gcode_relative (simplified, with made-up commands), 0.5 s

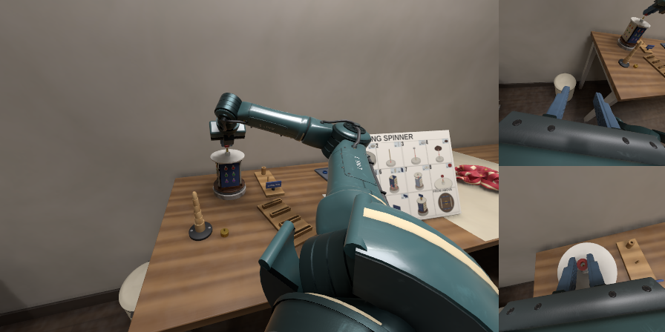R 498 -538 1075, 52 -50 -69, -69 -72 0, 19. L 468 144 1050, 40 -72 -56, -87 -49 1, 45. Base. Head -56 26. Camera 81 -76 1286, 50 -74 -45, -83 -56 0

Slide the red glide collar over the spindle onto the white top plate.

T1 G91 G1 X-0.2 Y-0.2 Z-16.1 A0.0 B0.0 C0.0 S0.5
